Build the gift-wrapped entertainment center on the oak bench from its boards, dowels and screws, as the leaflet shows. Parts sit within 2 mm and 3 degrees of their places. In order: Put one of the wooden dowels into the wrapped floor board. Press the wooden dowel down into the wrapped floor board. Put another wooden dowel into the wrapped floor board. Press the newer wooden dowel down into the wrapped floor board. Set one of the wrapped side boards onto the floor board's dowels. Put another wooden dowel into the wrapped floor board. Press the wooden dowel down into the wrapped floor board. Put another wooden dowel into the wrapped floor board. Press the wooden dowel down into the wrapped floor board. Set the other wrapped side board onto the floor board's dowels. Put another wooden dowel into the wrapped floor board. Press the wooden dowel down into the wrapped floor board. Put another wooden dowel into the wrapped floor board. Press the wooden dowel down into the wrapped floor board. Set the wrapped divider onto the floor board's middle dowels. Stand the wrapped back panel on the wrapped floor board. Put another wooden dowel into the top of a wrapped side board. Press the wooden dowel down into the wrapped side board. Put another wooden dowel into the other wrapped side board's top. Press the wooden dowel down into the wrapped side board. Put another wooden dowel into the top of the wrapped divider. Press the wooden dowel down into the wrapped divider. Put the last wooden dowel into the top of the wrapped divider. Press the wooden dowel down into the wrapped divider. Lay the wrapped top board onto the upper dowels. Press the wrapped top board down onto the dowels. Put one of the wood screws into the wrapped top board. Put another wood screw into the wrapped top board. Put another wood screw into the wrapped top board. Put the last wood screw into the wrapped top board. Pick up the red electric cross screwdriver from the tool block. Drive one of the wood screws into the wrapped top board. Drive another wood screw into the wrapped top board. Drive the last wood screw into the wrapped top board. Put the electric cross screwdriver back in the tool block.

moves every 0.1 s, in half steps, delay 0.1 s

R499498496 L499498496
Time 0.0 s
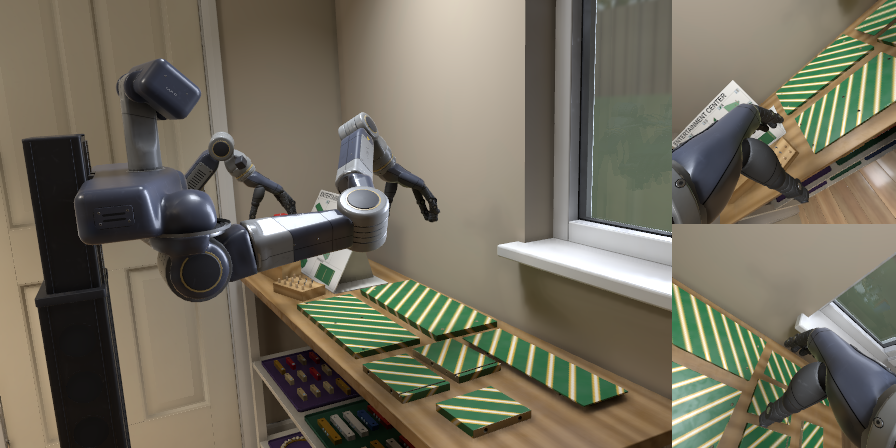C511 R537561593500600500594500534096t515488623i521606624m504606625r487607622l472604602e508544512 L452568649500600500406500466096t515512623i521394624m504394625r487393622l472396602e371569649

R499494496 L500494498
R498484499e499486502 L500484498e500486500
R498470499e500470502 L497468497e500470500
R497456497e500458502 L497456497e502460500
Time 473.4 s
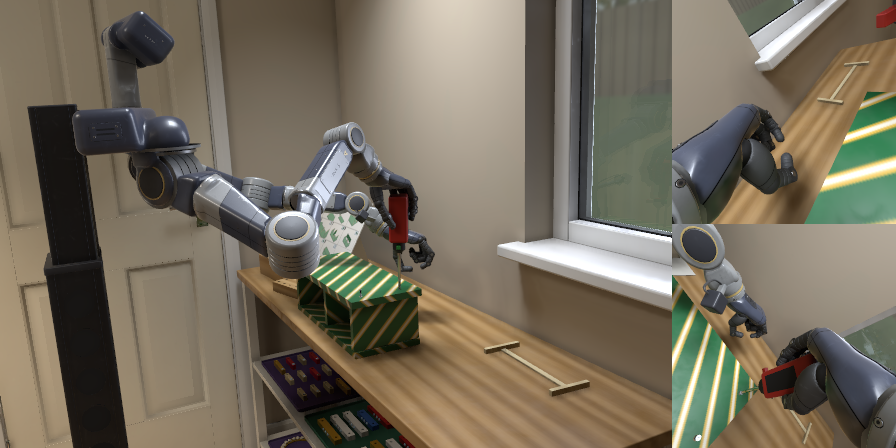C511 R529561587515599502571488569034t494520621i522563624m506574625r487579622l473568609e478553505 L546602622518595474406525524008t518470607i518436608m506457574r490460566l478461559e439554668

R498520500
hold
Rt521527496i498495498m498490498
hold
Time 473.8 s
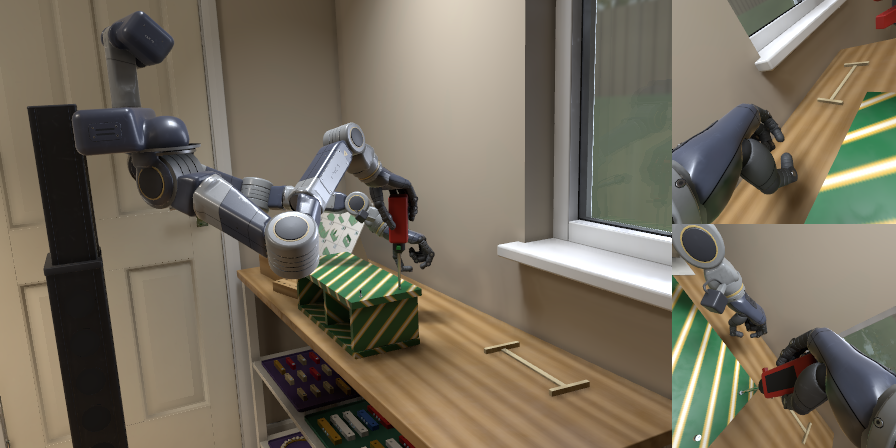C511 R529561587515599502571488569034t494520621i522563624m506574625r487579622l473568609e478553505 L546602622518595474406525524008t518470607i518436608m506457574r490460566l478461559e439553668

R498520500
Rt520530494i499492498m499489497r501496499
Rt519533492i499490497m499488497
Rt519534492i499489497
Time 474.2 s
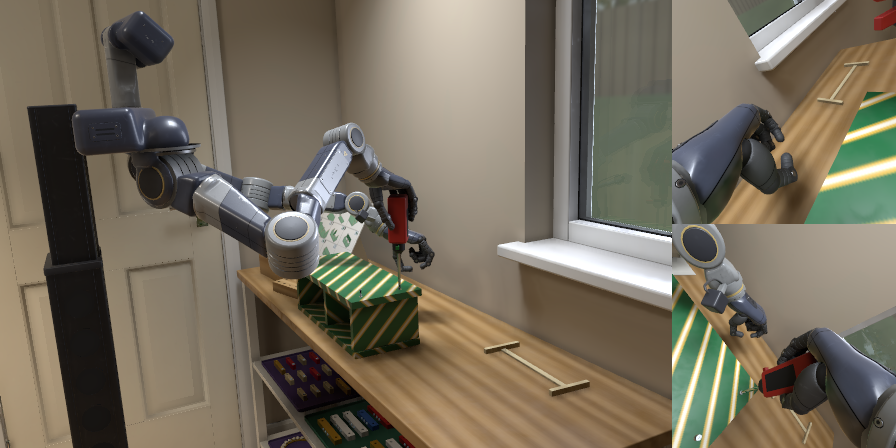C511 R529561587515599501571488570035t497520622i521565624m505575625r487578621l473568609e478553505 L546602622518595474406525524008t518470607i518436608m506457574r490460566l478461559e439554668

R498520500
Rt519533492
Rt519532493i499490497r500497500
R500520500
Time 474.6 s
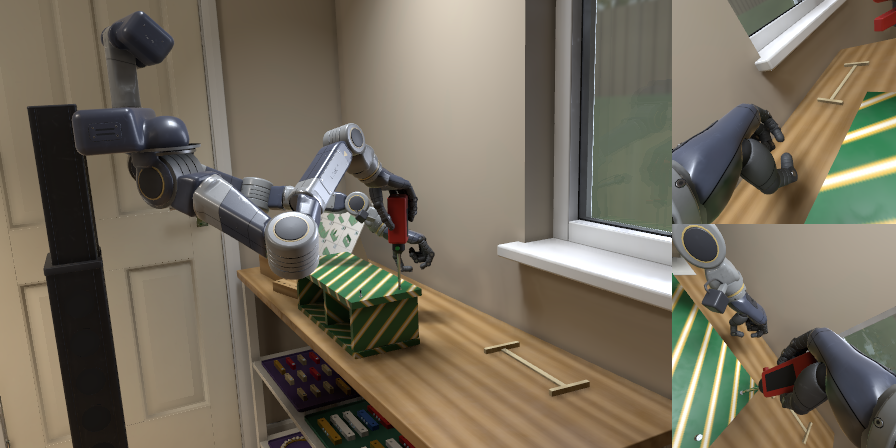C511 R528562587515599501571488570035t497520622i521565624m505575625r487578621l473568609e477553505 L546602622518595474406525524008t518470607i518436608m506457574r490460566l478461559e439554668

Rt519530494i499491498
Rt519529494
R498520500m499489498
Rt519528495i499492498
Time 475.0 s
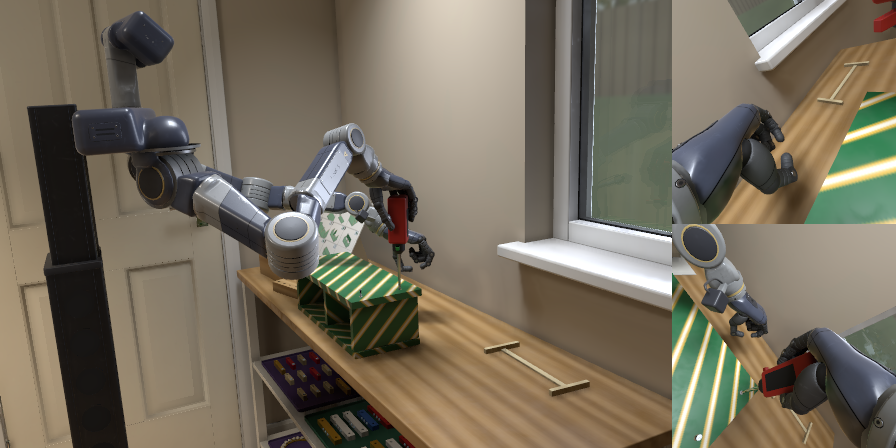C511 R529562587515599501571488570035t497520622i521565624m505575625r487578621l473568609e477553505 L546602622518595474406525524008t518470607i518436608m506457574r490460566l478461559e439554668

Rt518527495
R500520500t518526496
Ri500493498
R498522500t518525496
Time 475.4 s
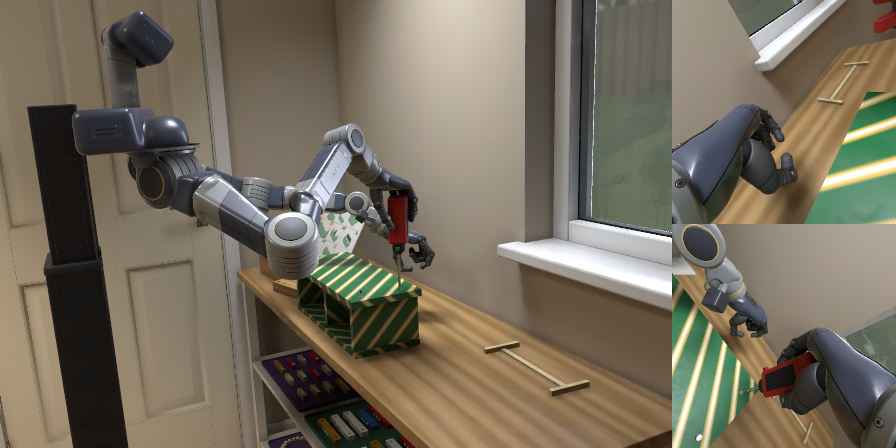C511 R529562587515599502571488570035t498520622i521565624m505575626r487578621l473568609e477553505 L546602622518595474406525524008t518470607i518436608m506457574r490460566l478461559e439554668

Rm499490498
hold
Rt518529494i499491497m499488497
R500522500501504504500t518532493i499490497
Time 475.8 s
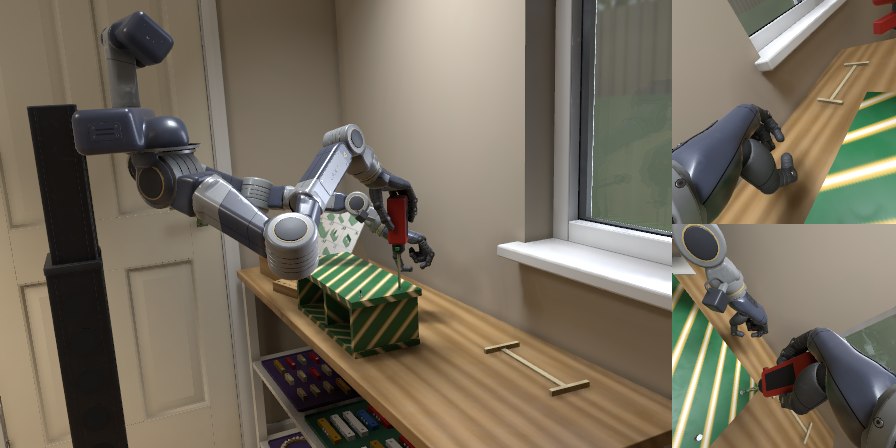C511 R528562587515599501571488570035t498520622i522565624m505575626r487578621l473568609e477553505 L546602622518595474406525524008t518470607i518436608m506457574r490460566l478461559e439554667

Rt518533492i499489497m499487497
hold
hold
hold
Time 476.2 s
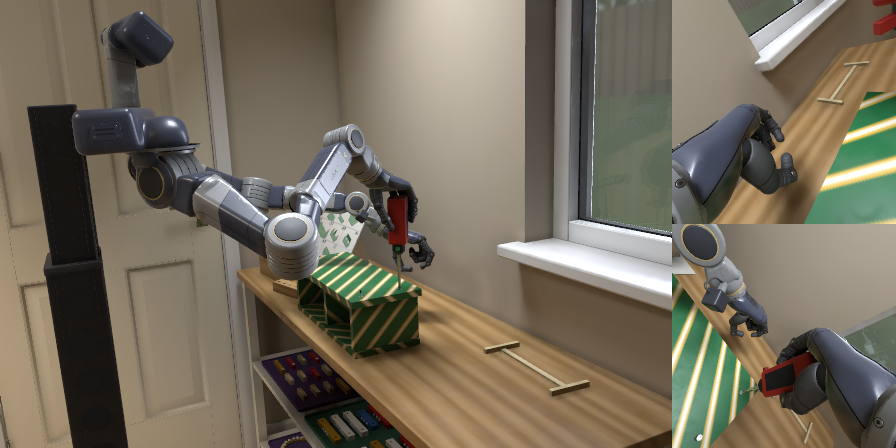C511 R529562587515599501571488569035t498520622i522565624m505575626r487578621l473568609e477553505 L546602622518595474406525524008t518470607i518436608m506457574r490460566l478461559e439554667

Rt518531493i498490497m499488497
hold
R498522500t518529494i499491497
hold
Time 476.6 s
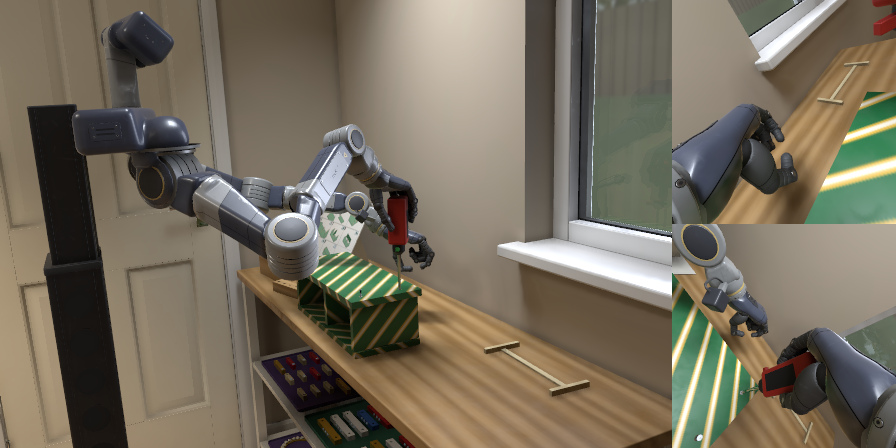C511 R529562587515599501571488569035t498520622i521565624m505575626r487578621l473568609e477553505 L546602622518595474406525524008t518470607i518436608m506457574r490460566l478461559e439554667

R500524500t518528495i499492498
Rt518529494
hold
hold
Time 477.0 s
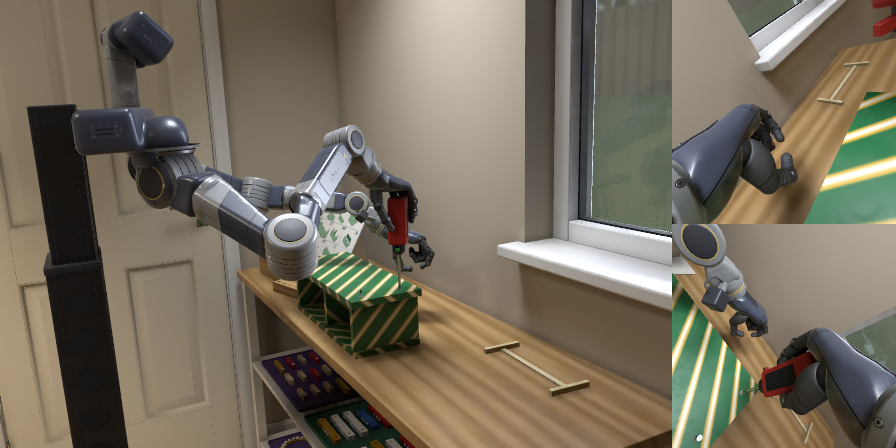C511 R529562587515599501571488569035t498520622i521565624m505575626r487578621l473568609e477553505 L546602622518595474406525524008t518470607i518436608m506457574r490460566l478461559e439553667

hold
hold
R498524500
hold
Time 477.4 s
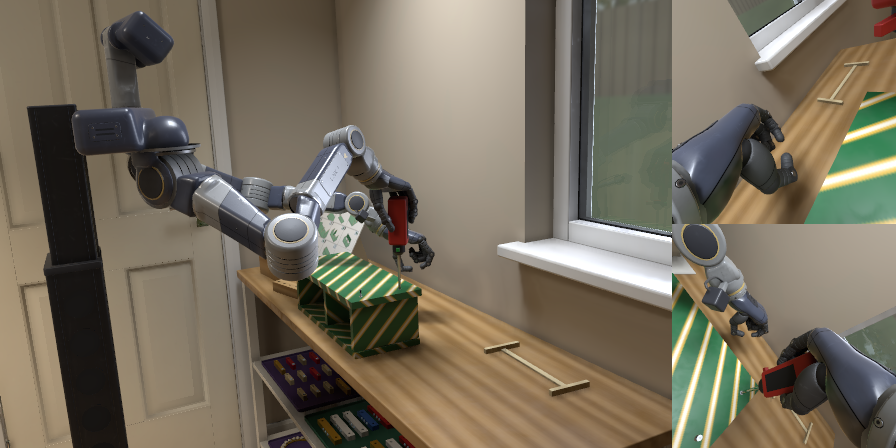C511 R529563587515599502571488569035t497520622i521565624m505575625r487578621l473568609e477554505 L546602622518595474406525524008t518470607i518436608m506457574r490460566l478461559e439554667

hold
hold
hold
hold
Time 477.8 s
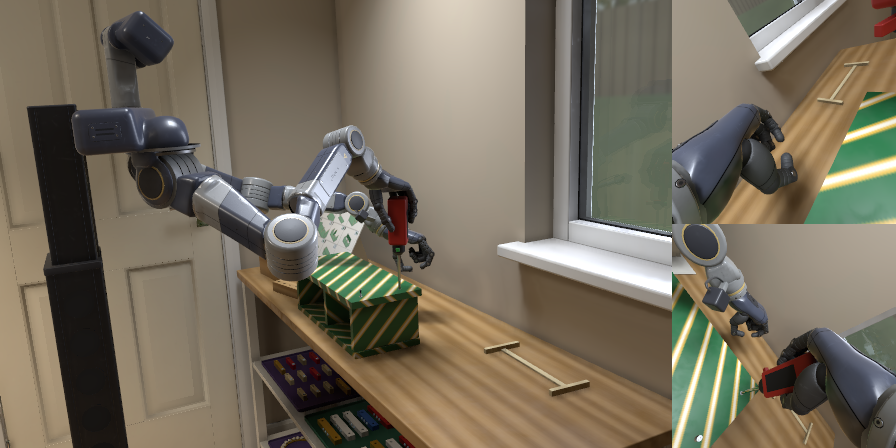C511 R529563587515599501571488570035t496520622i521564624m505575625r487578621l473568609e477554505 L546602622518595474406525524008t518470607i518436608m506457574r490460566l478461559e439554667

hold
R500524498
R500526498
hold
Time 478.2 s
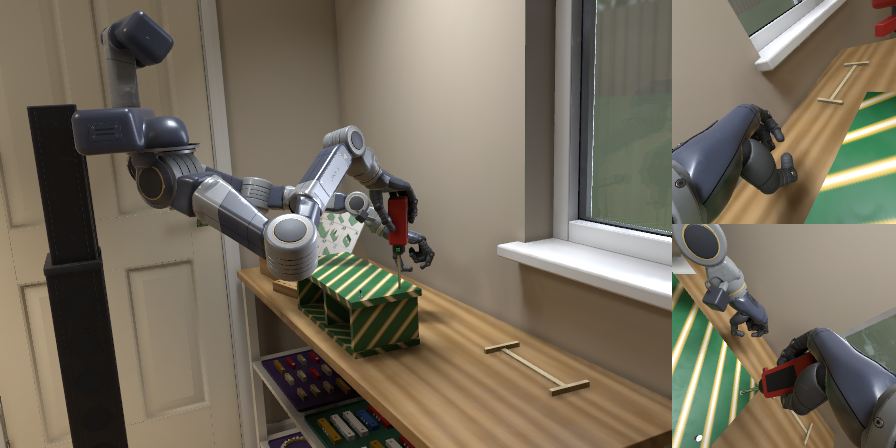C511 R529563587516599502571488570034t496520621i521564624m506574625r487578621l473568609e477554505 L546602622518595474406525524008t518470607i518436608m506457574r490460566l478461559e439554667

hold
hold
hold
R498526500
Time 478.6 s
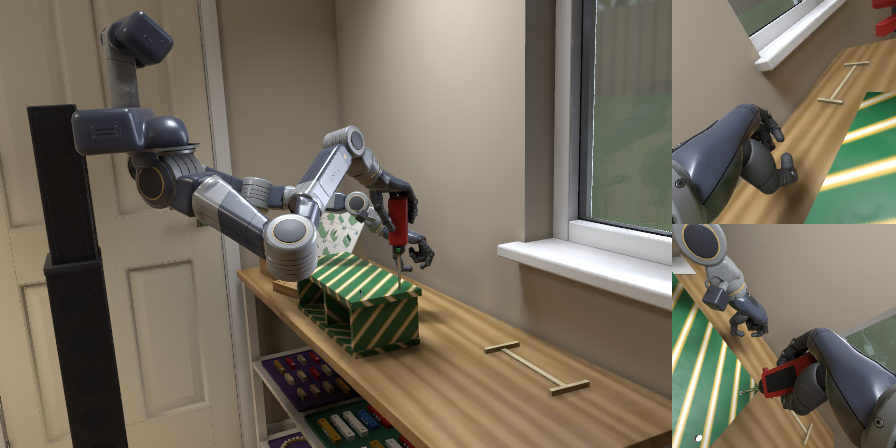C511 R529563587516599502571488570034t495520621i521564624m506574625r487578621l473568609e477554505 L546602622518595474406525524008t518470607i518436608m506457574r490460566l478461559e439554667

hold
hold
hold
hold
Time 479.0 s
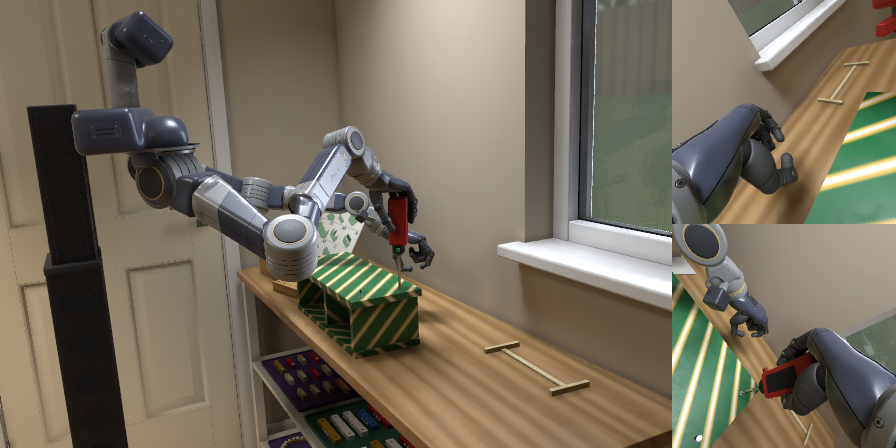C511 R529563587516599502570488570034t495519621i521564624m506574625r487578621l473568609e477554505 L546602622518595474406525524008t518470607i518436608m506457574r490460566l478461559e439554667

R500512500
R500498500t521529495m499490498
R500488500t518528495
R498480499t513528495i499490497
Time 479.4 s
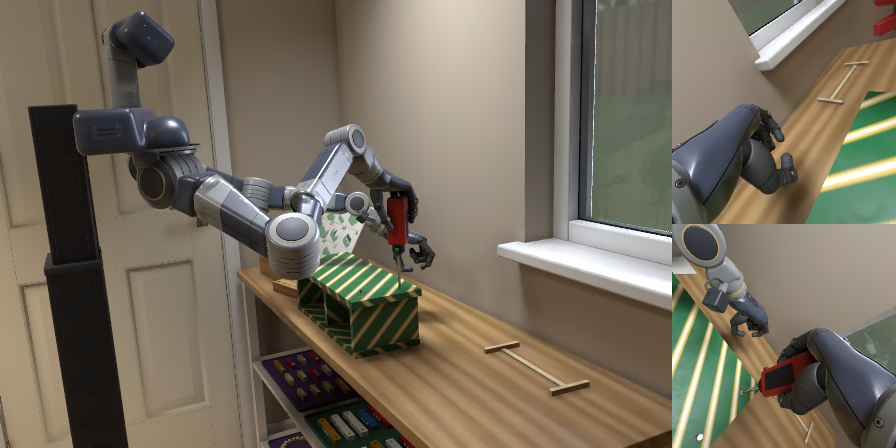C511 R529562587514599501571489569036t502520623i521567625m505575626r487577621l473568609e478553505 L547602622518595474406524524008t518470607i518436608m506457574r490460566l478461559e439554667

R494470499t507528493i499485495m499488497r501498500
R488458501500500498500t501529492i499482495r501498500e510472500 L489492498501500498500
R459452493492494500500t499529492m500488497e511462493 L471472490508506492500
R428452484486486501500e508460490 L448454480517510486500
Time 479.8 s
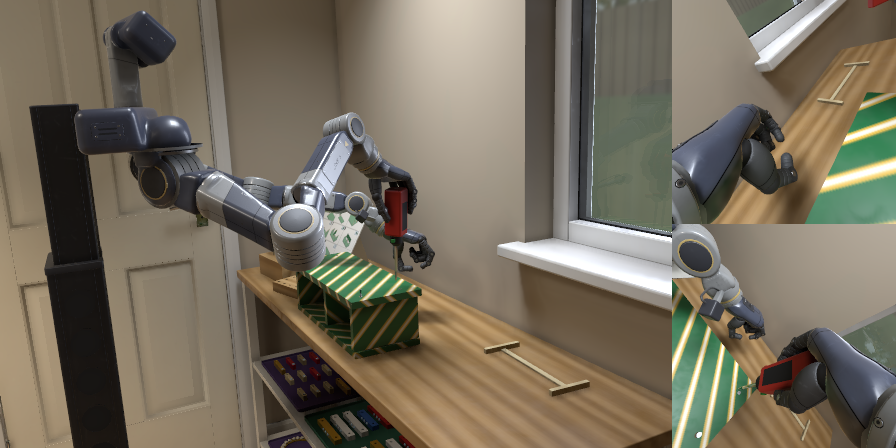C511 R527556587513599500571490569036t506520624i521569625m504575626r487577622l473568609e479549506 L546601621519595475407525525008t518470607i518436608m506457574r490460566l478461559e439553668

R412458476488484501500t501528492i499485495e497476480 L432456463521512485500
R412468467496484499500t502527493i499487496e485492471 L422468451522514487500
R430498465506486501500t503525494i499489497m501489497e465530463 L415486454518512490500
R449526469513488501500t504524495e450560464 L415500469515510492500
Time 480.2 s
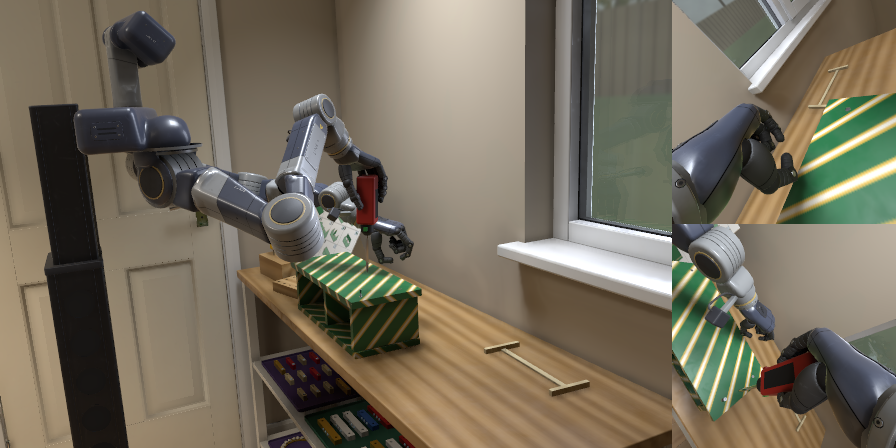C511 R510548581514599496563494578036t501520623i521567625m504575626r488578622l473568609e478544501 L531593613528595488413531538008t518470607i518436608m506457574r490460566l478461559e434550679

R474532484510492500500i500490497m501490497r501497500 L445504484510508498500
R489526498m500490497 L479502497
R497514503
Rt505523495i499491497
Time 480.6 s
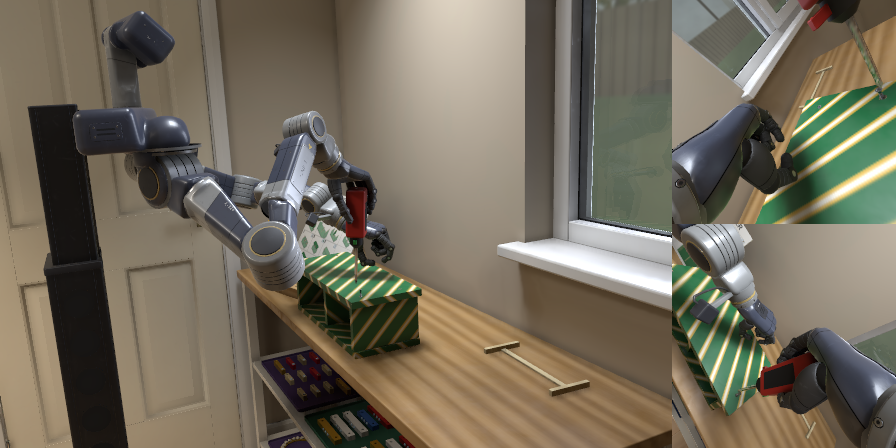C511 R505555578514599503559489580036t501519623i522566625m505574626r488578622l473568609e470555496 L522593611530595492415530544008t518470607i518436608m506457574r490460566l478461559e430553683

hold
hold
R496496501t504526494i499490497
Rt503529492i499488497m500489497
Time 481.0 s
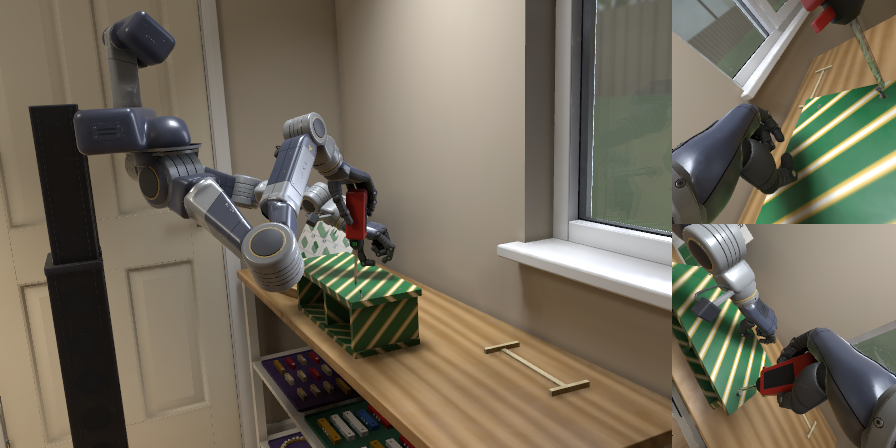C511 R505555578514599503559489580036t501519623i522567625m505574626r488578622l473568609e469555496 L522593611529595492415530544008t518470607i518436608m506457574r490460566l478461559e430552683

R499500502495500495500t503530492
R498504500491500490500
R498502500494500491500t504528493i499489497
Rt505526494i499490497m500490497
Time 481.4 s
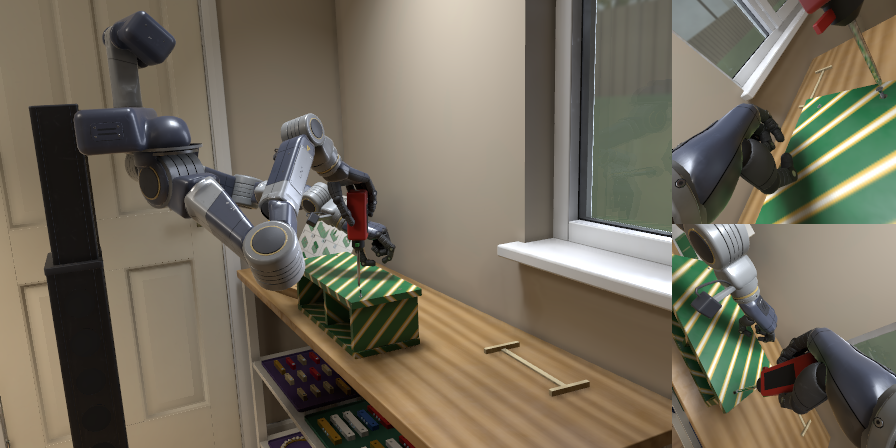C511 R505556578518598499559490580035t499520622i522566625m506574626r488579622l473568609e470555496 L522593611529595492415530544008t518470607i518436608m506457574r490460566l478461559e430552683

Rt506525494i500491497
Rt506524495i500492497
Rt506523496i499492498m500491498
R497498503t505525495
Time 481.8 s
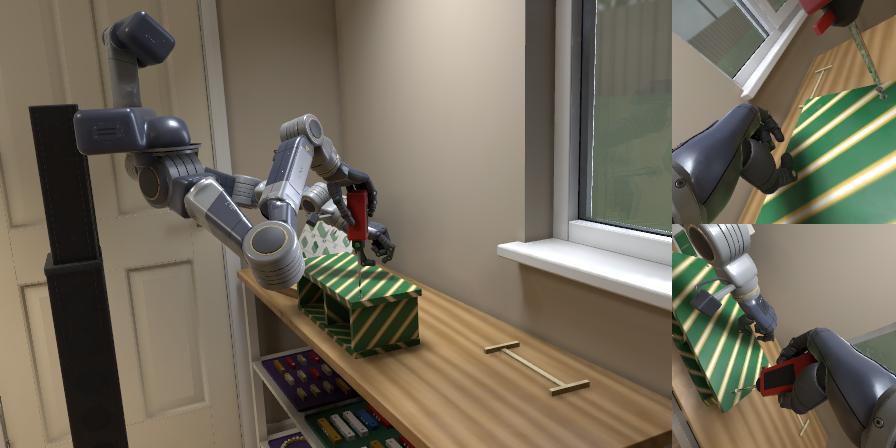C511 R506556578519598499559490580036t500519623i522566624m506574626r488578622l473568609e470554496 L522593611529595492415530544008t518470607i518436608m506457574r490460566l478461559e430552683

R495500505t504528493i499490497m500490497
R495500505t504527493
Rt504526494
Rt505525494i499491497
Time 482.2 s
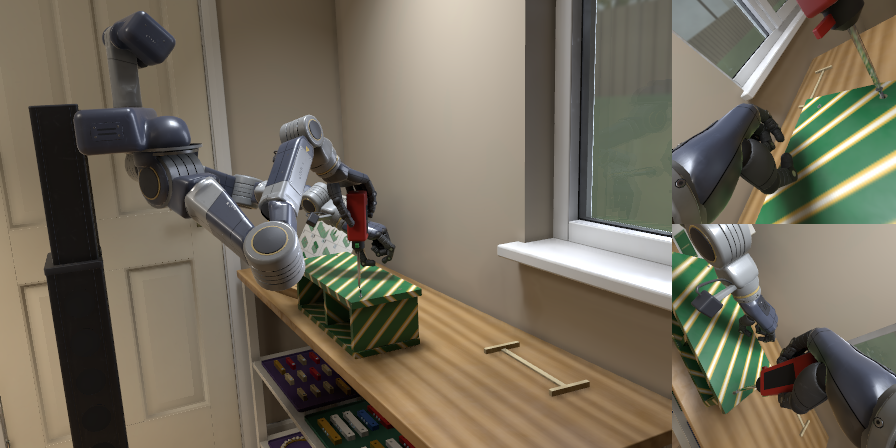C511 R505557578519598499559490580035t500520623i522566624m506574626r488578622l473568609e470555496 L522593611529595492415530544008t518470607i518436608m506457574r490460566l478461559e430552683

hold
hold
Rt504528493i499490497
Rt504530492i499489497
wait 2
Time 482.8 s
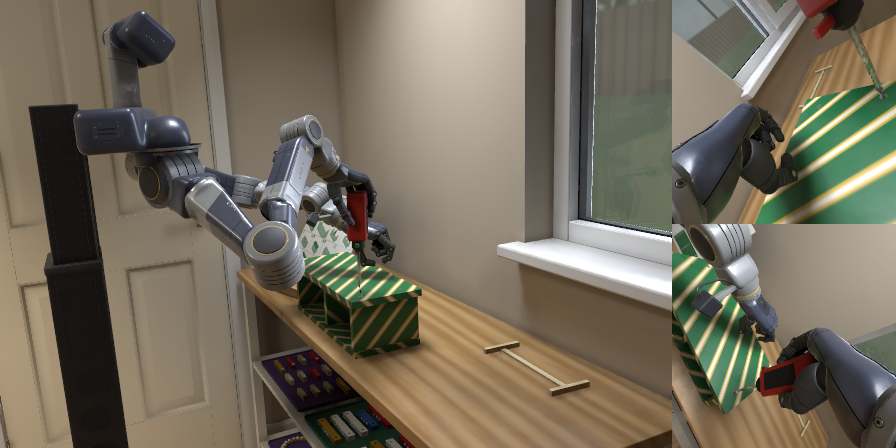C511 R505557578519598499559490580035t499520622i522566624m506574626r488579622l473568609e470555496 L522593611529595492415530544008t518470607i518436608m506457574r490460566l478461559e430552683

Rt505528493i499490497
hold
R500498498t505527494i499491498
R501498498
Rt505526494
